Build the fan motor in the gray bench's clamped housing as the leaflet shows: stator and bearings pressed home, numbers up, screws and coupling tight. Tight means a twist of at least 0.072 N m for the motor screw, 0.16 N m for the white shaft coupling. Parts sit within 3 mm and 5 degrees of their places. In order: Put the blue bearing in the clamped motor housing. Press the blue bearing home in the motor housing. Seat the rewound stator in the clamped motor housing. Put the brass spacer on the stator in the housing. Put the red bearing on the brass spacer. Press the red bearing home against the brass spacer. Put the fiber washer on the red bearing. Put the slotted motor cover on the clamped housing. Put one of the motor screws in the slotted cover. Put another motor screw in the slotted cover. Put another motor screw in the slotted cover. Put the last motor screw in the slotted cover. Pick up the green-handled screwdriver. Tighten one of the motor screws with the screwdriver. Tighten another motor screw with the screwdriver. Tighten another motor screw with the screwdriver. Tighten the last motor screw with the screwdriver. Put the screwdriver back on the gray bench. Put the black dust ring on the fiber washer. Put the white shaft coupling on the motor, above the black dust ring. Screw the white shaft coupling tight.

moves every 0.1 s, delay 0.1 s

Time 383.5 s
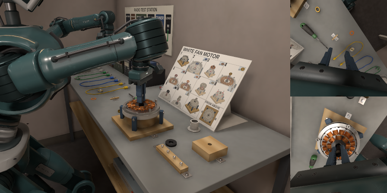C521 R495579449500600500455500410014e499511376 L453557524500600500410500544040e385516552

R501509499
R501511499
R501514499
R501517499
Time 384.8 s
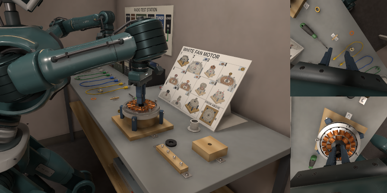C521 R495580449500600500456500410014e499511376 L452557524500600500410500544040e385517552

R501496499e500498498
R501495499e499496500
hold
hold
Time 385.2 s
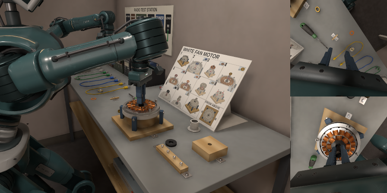C521 R495580449500600500456500410014e499511376 L453557524500600500410500544040e385516552

R501497499501501500514
hold
hold
R499501500
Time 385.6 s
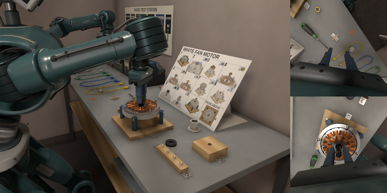C521 R495579449501600500455501411028e499510375 L453557524500600500410500544040e385516552

R499501501 L500501499
R499495500 L502498495500499500500
R500488500 L505498488500496500496
R500482500 L508509479500491500500
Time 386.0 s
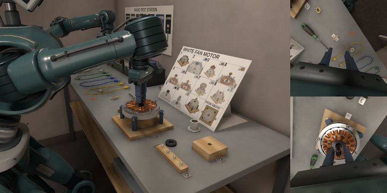C521 R495576449500600501455501411028e499509375 L454556522500600500409500542039e387515551

R501478498 L510522472500487500500
R502477491 L511526471501484500500
R503478481499500500512 L511525472501483499500
R504484467 L510523474500483499500e524494495
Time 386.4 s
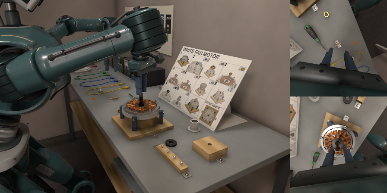C521 R496567445500600500455500411033e498505371 L459566509500600501402500521036e396513550

R506490456 L509522476499482500500e523494495
R507492451 L509521477500482499500
R507493450 L509521477500483499500
R507493451e488500451 L509521477500483500500
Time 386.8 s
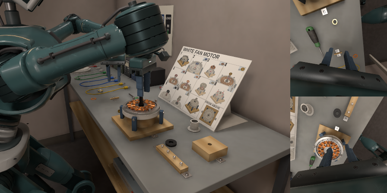C521 R498563425500600500455500411040e496504350 L463576499500600500400500495036e407511548

R507493451 L509521476500482500500
R507493450 L509523475500482499500
R507493451 L510523474500483499500
R507492451 L511525473500483499500e534501483
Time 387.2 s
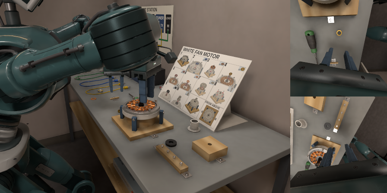C521 R501560404500600500455500411040e489507330 L467586488500600500405500470036e420512544

R507492451 L511526473500485499500e533504483
R507493451 L508524481500489500500e525508487
R507493451 L504520489500493500500
R507494453499500499500 L502511495500496499500
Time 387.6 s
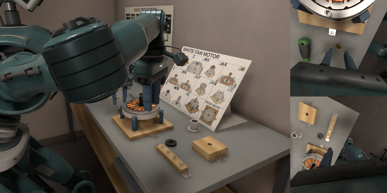C521 R504557383500600501455500411040e478512313 L470596480499600500411500454036e431515538

R506495457
R504501468 L500500500500500500500
R503506481500500500500
R502506492
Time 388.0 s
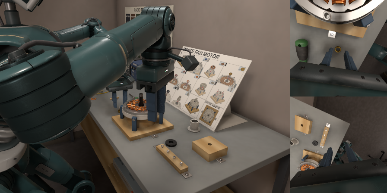C521 R506557369501600501455501410040e469518305 L470597479500600500412500453036e432515537

L500499501
hold
hold
L500509501
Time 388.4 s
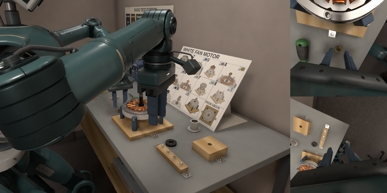C521 R506557368501600500455501411040e469519304 L470597479500600500412500453036e432515538

L499518503
L499518503
L500513501
L500507500
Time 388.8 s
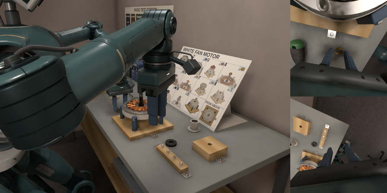C521 R506557368501600500455500411040e469519304 L470603480500600500412500453036e433519538

hold
hold
L500500500499500500495
hold
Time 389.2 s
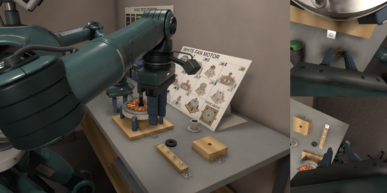C521 R506557368501600500455500411040e469519304 L470604480500600500412500453033e432519538

L500500500500500500495
L500500500500500500495
L500500500500500500495
L500500500500500500495
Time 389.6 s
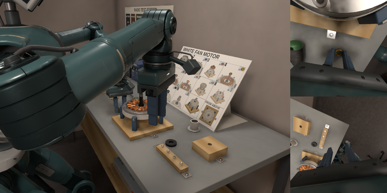C521 R506557368501600500455500411040e469519304 L470604480500600500412500453023e432519538

L500500500500500500495
hold
hold
L500500500500500500495
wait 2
L500496500
L501491499
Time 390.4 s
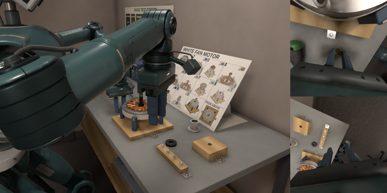C521 R506557368501600500455500411040e469519304 L470603480500600500412500453021e432519538

L502479498
L502469497
L505459494e497477496
L508455491501500500500
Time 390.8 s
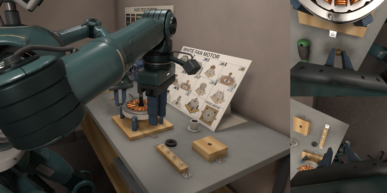C521 R506557368501600500455500411040e469519304 L471591479500600499412500453021e431513537

L514456485
L519462478
L524467473
L527473470
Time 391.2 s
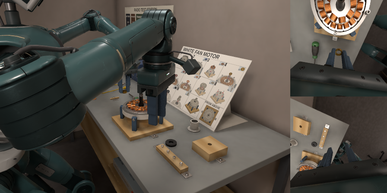C521 R506557368501600500455500411040e469519305 L479574470500600500412500453021e437504530

L528478468
L527483469e522490468
L522489475
L516495482
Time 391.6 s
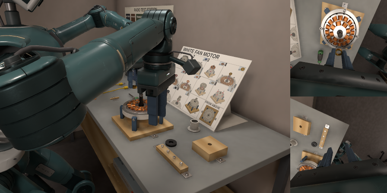C521 R506557368501600500455500411040e469519305 L490566457499600500412500453021e446501517

L508499490
hold
hold
hold
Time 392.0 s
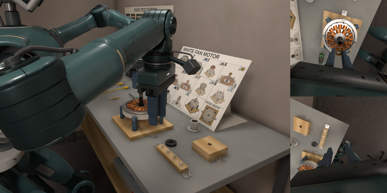C521 R506557368501600500455500411040e469519305 L492566455500600500412500453021e448501514

hold
L504501494
L507502489
L507505487
L506506489
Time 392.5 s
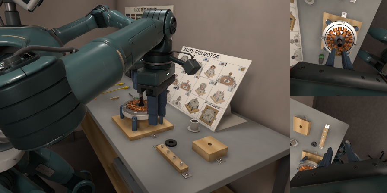C521 R506557368501600500455500411040e469519305 L494566452500600500412500453021e450502511

L504506494
L501505498
L500505500
L500506500
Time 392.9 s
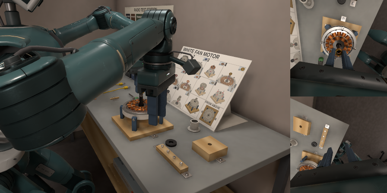C521 R506557368501600500455500411040e469519305 L495569450500600500412500453021e452503509

L500510500
L500513500
L500516501
L500514500
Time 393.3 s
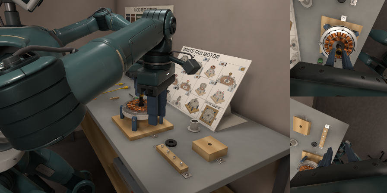C521 R506557368501600500455500411040e469519305 L495573450500600500412500453021e453505509

L500515500
L500514500
L500510500
L500507500
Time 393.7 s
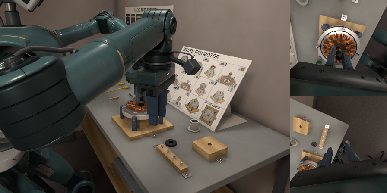C521 R506557368501600500455500411040e469519305 L495579450500600500412500453021e454508509

hold
hold
hold
L500500500500500500512
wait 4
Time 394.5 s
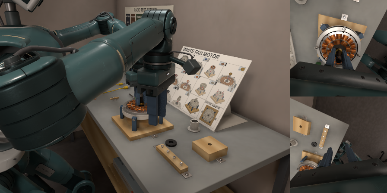C521 R506557368501600500455500411040e469519305 L495581450500600500412500453021e454508509

hold
hold
hold
L500496500
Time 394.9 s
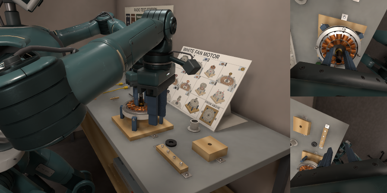C521 R506557368501600500455500411040e469519305 L495581450500600500412500453033e454508509

L500489500
L501481500
L500476500
L499475505
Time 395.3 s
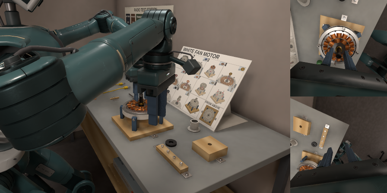C521 R506557368501600500455500411040e469519305 L495573450500600500412500453033e453505510

L497477513
L494484524500500500514
L491493537e479494528
L489500545
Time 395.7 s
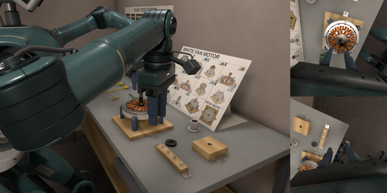C521 R506557368501600500455501411040e469519305 L493566459500600500412500453047e446502517

L489502548
L489503548
L489504548
L489504548
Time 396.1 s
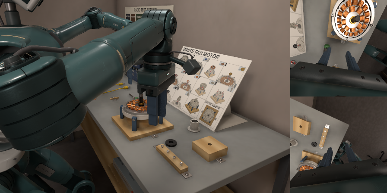C521 R506557368501600500455501411040e469519304 L488568480501600500412501453047e434504532

L489504547
L489503547e469508523
L489503547e469507520
L489503547e470507517
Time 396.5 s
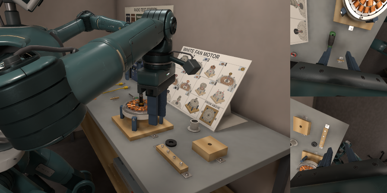C521 R506557368501600500455501411040e469519304 L483569501501600500412501453047e421508542

L490504545500500500500e471508515
L492503538
L494502528
L496501517
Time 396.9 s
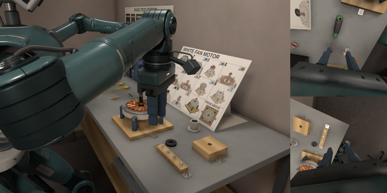C521 R506557368501600500455501411040e469519304 L479570517501600500412501453047e410511547

L498501508
hold
hold
hold
B499502497
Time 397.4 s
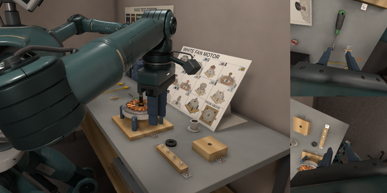C521 R506557368501600500455500411040e469519305 L479571519501600501412501453047e409512548

B497506487
B495511472
R499500500 B493517457
B492522445
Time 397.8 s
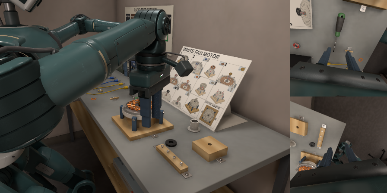C521 R499557363500600500449500414040e458519303 L483571516501600501409501459047e416512549

B491526436
B490528430
B489529427
B489529428
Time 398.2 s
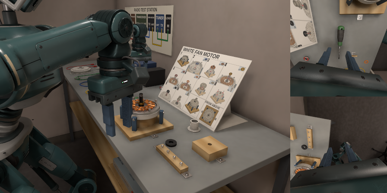C521 R478558353501600500432501426040e425519302 L494571506501600500402501479047e435512552

B490528431
L500500500 B491525437
B493521447
B494516459
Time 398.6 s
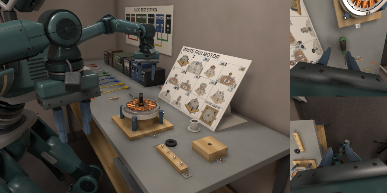C521 R458557348501600500420501440040e396519308 L502571495501600500400501498047e453512551

B496511472
B498505487
hold
hold
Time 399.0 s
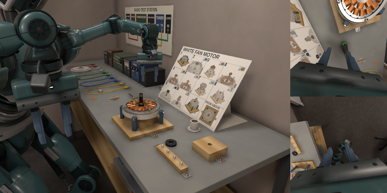C521 R452557347501600500417501445040e388519310 L504571492501600500400501503047e458512551

L502492506500501500500 B500500499
L505486515501502500500
L510487530502504500500
L514491543503506500500
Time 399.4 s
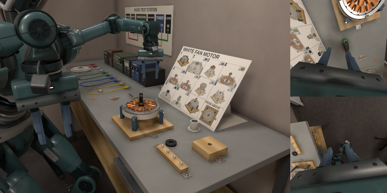C521 R452558347501600500417501445040e388519310 L506567498501600502400501506047e456512553

L516493550503509500500
L517494551504510500500
L517495551504511499500e489502510
L517495552505512499500
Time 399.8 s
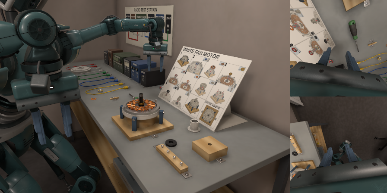C521 R452557347501600500417501445040e388519310 L513564520502600507402501520047e450514558

L517495552505512499500
L518496551505511499500
L518497552504511498500
L517500550504510498500
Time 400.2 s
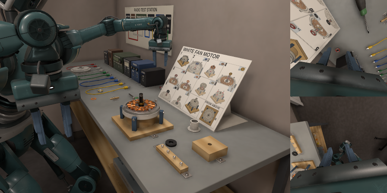C521 R452558347501600500417501445040e388519310 L520562543505599513407500536047e447516561

L516511545503508499500
L513525537502506499500
L508540522502504499500e500510502
L503549508e501509501
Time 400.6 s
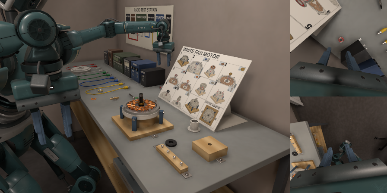C521 R452558347501600500417500445040e388519310 L525572559508598516411500545047e447519562

L501552500500500500500
L500550499
L499539499
L499527499
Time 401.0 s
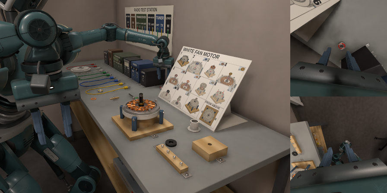C521 R452557347501600500417500445040e388519310 L525592559508598516411500545047e448524562

L500514499
L500505500
hold
hold
hold
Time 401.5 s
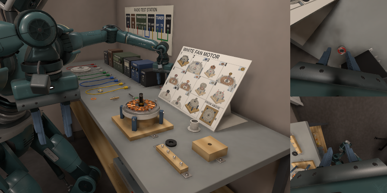C521 R452557347501600500417500445040e388519310 L525596559508598516411500545047e449525562

hold
hold
L500499501
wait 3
L500488500
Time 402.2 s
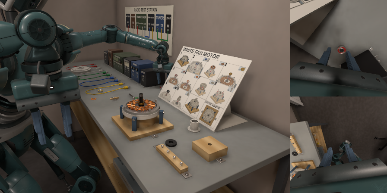C521 R452557347501600500417500445040e388519310 L525596559508598516411500545047e449525562

L500475500
L500461500
L500453500
L500449500500499500500
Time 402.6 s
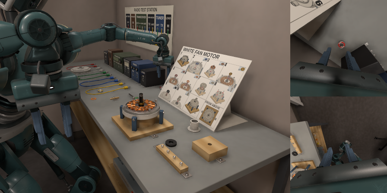C521 R452557347501600500417500445040e388519310 L525581559508598516411500545047e447522562

L500450500500498500500e501484497
L499462501499493501500
L499476502498487501500
L499488504498484501500
